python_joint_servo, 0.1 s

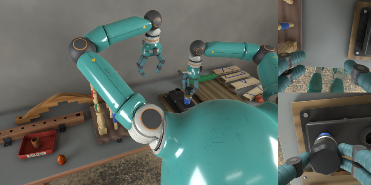R joints 120 53 -71 109 -79 94 -108, 452 -60 155, 0 0 -100, 98 20 0, 37, tips 0 -28 145, 12 26 146, -12 27 146. L joints 145 73 -83 109 -58 98 -7, 432 157 293, 1 -1 -100, 24 -97 1, 54, tips 0 36 145, 12 -35 146, -12 -35 147. Torso joints 366. Base. Camera -301 307 742, 79 -10 -61, -13 -99 0
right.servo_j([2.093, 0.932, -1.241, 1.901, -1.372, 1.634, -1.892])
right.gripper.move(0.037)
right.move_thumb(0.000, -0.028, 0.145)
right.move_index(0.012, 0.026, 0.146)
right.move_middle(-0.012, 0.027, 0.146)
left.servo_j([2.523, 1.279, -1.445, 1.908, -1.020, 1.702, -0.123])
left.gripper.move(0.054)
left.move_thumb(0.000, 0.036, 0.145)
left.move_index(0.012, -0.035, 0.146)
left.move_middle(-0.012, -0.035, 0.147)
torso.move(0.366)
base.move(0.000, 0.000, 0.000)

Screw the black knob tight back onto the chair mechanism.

right.servo_j([2.111, 0.943, -1.264, 1.907, -1.360, 1.615, -1.425])
right.gripper.move(0.023)
right.move_thumb(0.000, 0.005, 0.131)
right.move_index(0.012, 0.001, 0.137)
right.move_middle(-0.012, 0.001, 0.137)
left.servo_j([2.525, 1.278, -1.444, 1.908, -1.019, 1.704, -0.121])
left.gripper.move(0.055)
left.move_thumb(0.000, 0.037, 0.145)
left.move_middle(-0.012, -0.036, 0.147)
